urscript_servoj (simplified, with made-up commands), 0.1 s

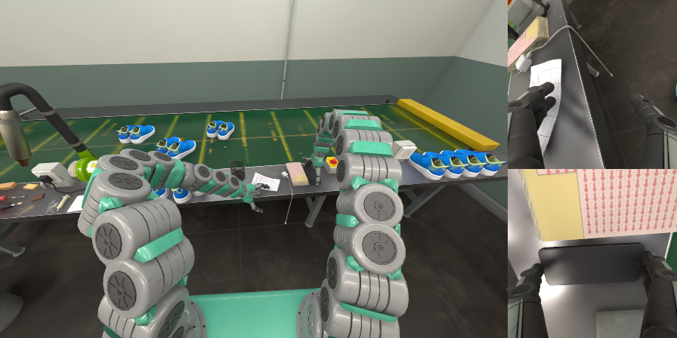R joints 16 19 -1 16 2 20 -16, 711 -378 792, 0 0 -100, 100 4 0, 126, tips 0 -79 143, 12 77 145, -12 77 145. L joints -26 13 37 29 -28 3 -31, 567 -79 767, 21 -69 -70, -82 26 -51, 110, tips 0 64 146, 12 -63 147, -12 -63 147. Camera 32 -4 1496, 72 -3 -69, -5 -100 0
right: servoj([0.2751, 0.3239, -0.0261, 0.2731, 0.0345, 0.3578, -0.2836])
right: rq_move(0)
right: set_thumb([0.000, -0.079, 0.143])
right: set_index([0.012, 0.077, 0.145])
right: set_middle([-0.012, 0.077, 0.145])
left: servoj([-0.4501, 0.2275, 0.6382, 0.5112, -0.4882, 0.0510, -0.5477])
left: rq_move(33)
left: set_thumb([0.000, 0.064, 0.146])
left: set_index([0.012, -0.063, 0.147])
left: set_middle([-0.012, -0.063, 0.147])

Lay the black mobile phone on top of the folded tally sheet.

right: servoj([0.2756, 0.3245, -0.0268, 0.2714, 0.0334, 0.3615, -0.2820])
right: rq_move(4)
right: set_thumb([0.000, -0.052, 0.151])
right: set_index([0.012, 0.053, 0.152])
right: set_middle([-0.012, 0.055, 0.151])
left: servoj([-0.4545, 0.2276, 0.6390, 0.5094, -0.4861, 0.0532, -0.5457])
left: rq_move(36)
left: set_middle([-0.012, -0.059, 0.147])
